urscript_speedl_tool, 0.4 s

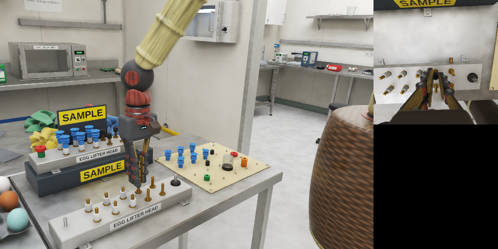R -114 387 712, 1 100 -1, 75 0 66, 13. Base. Camera 1319, 1 31 95, 100 -5 0

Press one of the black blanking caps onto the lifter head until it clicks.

speedl(in_tool([-0.003, 0.002, 0.035, 0.00, 0.00, 0.00]), a=5)
rq_move(254)
set_base([0.000, 0.000, 0.000])
